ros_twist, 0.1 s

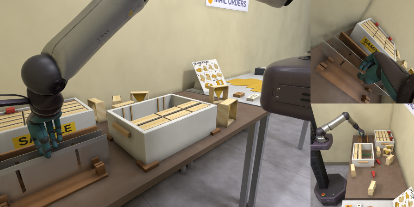R 525 475 896, 0 0 -100, 99 12 0, 13, tips 15 33 124, 21 60 126, 4 61 125, -13 60 122, -28 62 109. Base. Camera 20 496 1145, 75 -59 -31, -63 -78 -5

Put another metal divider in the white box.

twist: {linear: {x: 0.002, y: 0.000, z: -0.014}, angular: {x: 0.00, y: 0.00, z: 0.00}}
gripper: {position: 0.006}
thumb: {thumb_x: 0.000, thumb_y: 0.015, thumb_z: 0.001}
index: {index_x: 0.000, index_y: -0.021, index_z: 0.002}
middle: {middle_x: 0.000, middle_y: -0.018, middle_z: 0.001}
ring: {ring_x: 0.000, ring_y: -0.027, ring_z: 0.001}
little: {little_x: 0.004, little_y: -0.024, little_z: 0.000}
cmd_vel: {linear: {x: 0.000, y: 0.000}, angular: {z: 0.00}}
